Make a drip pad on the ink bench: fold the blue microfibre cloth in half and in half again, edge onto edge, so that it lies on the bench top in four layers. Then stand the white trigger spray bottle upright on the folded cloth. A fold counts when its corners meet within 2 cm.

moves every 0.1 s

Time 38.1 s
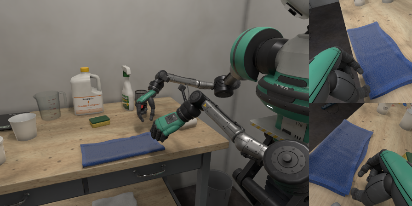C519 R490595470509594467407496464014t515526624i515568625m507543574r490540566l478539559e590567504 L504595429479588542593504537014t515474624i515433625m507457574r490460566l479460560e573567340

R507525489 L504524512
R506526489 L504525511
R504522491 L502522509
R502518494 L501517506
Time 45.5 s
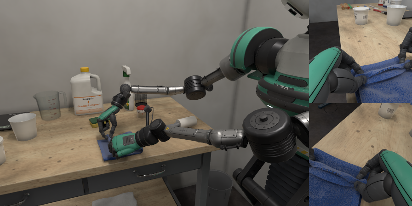C519 R448606450513594468407500463000t515541622i516558624m507545563r490543556l478542551e548563486 L462606422463577552591519537000t516453623i515438625m507455563r490457556l478458551e564553352

L498500498
R499500500
hold
hold
R500499500t506537478i509462476 L500499500t506461472
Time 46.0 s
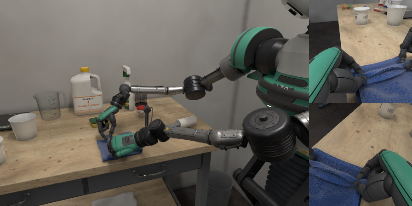C519 R448606450513594468407500463000t515541622i516558624m507545563r490543556l478542551e547562485 L461606422462577552591519537000t516453623i515438625m507455563r490457556l478458551e564553352

R500498500t503524488i505473487m499500502r500499502l500499501 L500498500t504473483i507533483m500500502r500501502l500501501
R500497500t501495500i501500499m499499504r500498506l501498505 L500497500t501501497i502511496m500501504r500501503l501502505
R500497500t500474502i499521501m499499509 L500497500t500521501i500493500m499501509r500502508l500501505
R500496500t499471502i498526502m500499505r500499507 L500496500t499524501i499489500m499501506r500502507l501502507
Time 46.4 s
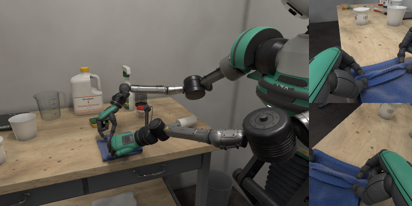C519 R448605450513594468407500463013t516528624i516567625m506544569r490541562l479540555e547562485 L461605422462577552591519537001t516464623i516438624m506457569r490459562l478460555e564553351

R500495500t499472501i498525501m500500503l500500502 L500495500t499524501i499486501
R500494500t500489500i500509500m500500504r500499503l500500502 L500494500t499514501i499493501m500500502r500501503
R501491500t500499500i500501500r500500502 L501492500t500505500i500499500m500500502
R501481502501500500500i500497500l500500502 L501485499t500498500m500500502r500500501
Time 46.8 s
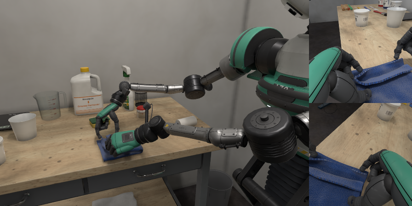C519 R448602450513594468407500463037t515511624i515583625m506544574r490540566l478540558e547562486 L461602422462577552591519537024t515482624i515427625m506457572r490460566l479461559e563552350

R501470506502500501500 L501479497t500496500m500500502
R503458518505499503500 L502474492499500500500t500492499i500505499e494489480
R506453530509498504500l501499501 L505473487498501499500t501483497i502515497m500499499r500499498l500499498e494487474
R509453543513498506500 L508475477496502499500t500497500i500503500m500499501r500499500l500499500e496487465
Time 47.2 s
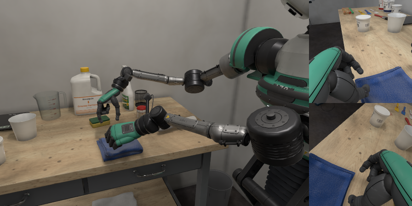C519 R449586459509597478408500462035t515512624i515581625m506544574r490540566l479539559e548556492 L463592418463578550591519536008t515470623i516437624m506457572r490459565l479461558e561548342

R511458550516498507500 L511479469495503499500t500505501i500496501r500500501l500500501e499489459
R512461554517498508500 L513485461495503499500i499491502e503490455
R512462554517498508500 L514491458494503498500
R512462554517498508500 L514494456494504498500
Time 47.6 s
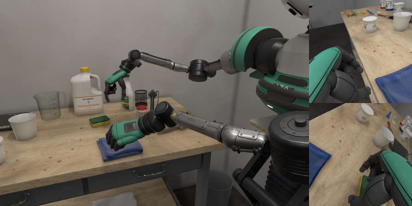C519 R454570482497600501409498460035t515512624i515581625m506544574r490540566l479539559e555546505 L468586402466582545593521531020t515478624i515429625m506456574r490460566l478461560e562544325

R512463555518498508500 L515496456493504498500
R512463555518498508500e520478519 L515496456494504499500e513488459
R512463555518498508500e517489512 L515496456494504499500e513485462
R512463555518498507500e513500506 L514495456494504498500
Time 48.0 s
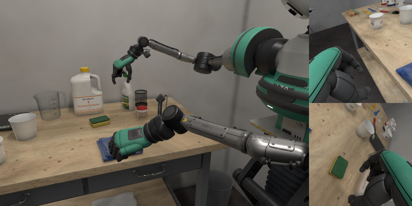C519 R458556502487597523410498457035t515512624i515581625m506544574r490540566l479539559e563537513 L473585387469586540594522525020t515478624i515429626m506456574r490460566l478461560e567540309

R511463555518498508500e510505503 L514495457493504498500
R511464556518498508500 L513496459494504498500
R511466556518498507500 L512496462494503499500
R509472556516499507500 L511496466495503499500
